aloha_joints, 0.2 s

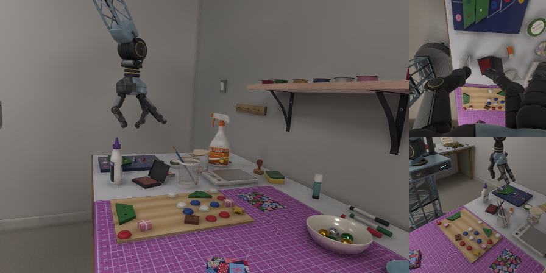R joints -33 27 0 113 0 40 37, 561 328 226, 1 0 -100, 100 -7 1, 28, tips 0 -27 176, 30 124 158, 0 25 178, -30 124 158. Torso joints 520. Camera 329 -695 344, 48 86 -15, 88 -48 7
[-0.576, 0.469, 0.005, 1.965, -0.006, 0.698, 0.652, 0.19, 0.000, -0.027, 0.176, 0.030, 0.124, 0.158, 0.000, 0.025, 0.178, -0.030, 0.124, 0.158, 0.520]

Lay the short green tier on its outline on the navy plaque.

[-0.505, 0.407, -0.002, 2.067, -0.004, 0.667, 0.575, 0.19, 0.000, -0.027, 0.176, 0.030, 0.125, 0.157, 0.000, 0.025, 0.178, -0.030, 0.125, 0.157, 0.520]
